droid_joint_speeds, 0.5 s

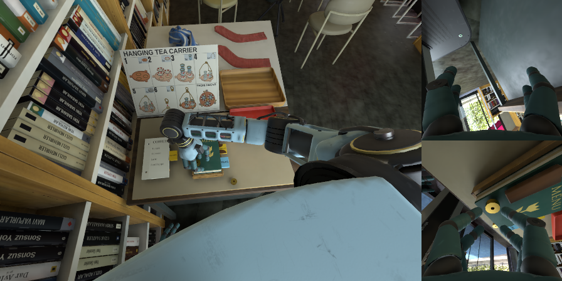R joints 37 21 -65 87 48 -106 109, 369 -118 891, -27 -21 -94, 61 -80 0, 30, tips 18 -23 131, 19 23 131, -19 22 130, -19 -22 131. L joints -21 -1 4 52 -103 49 -86, 184 86 649, 24 -71 -66, 88 -12 46, 112, tips 19 66 131, 19 -66 131, -19 -66 131, -19 66 131. Torso joints 847. Base. Head -27 60. Camera 111 -30 1530, 44 -23 -87, -46 -89 0

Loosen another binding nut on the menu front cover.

[-0.30, 0.01, 0.43, 0.04, 0.01, 0.17, 1.01, 0.73, 0.000, 0.000, 0.000, 0.000, 0.000, 0.000, 0.000, 0.000, 0.000, 0.000, 0.000, 0.000, 0.00, 0.00, 0.00, 0.00, 0.00, 0.00, 0.00, 0.00, 0.000, 0.000, 0.000, 0.000, 0.000, 0.000, 0.000, 0.000, 0.000, 0.000, 0.000, 0.000, 0.000, 0.000, 0.000, 0.000, 0.00, 0.00]
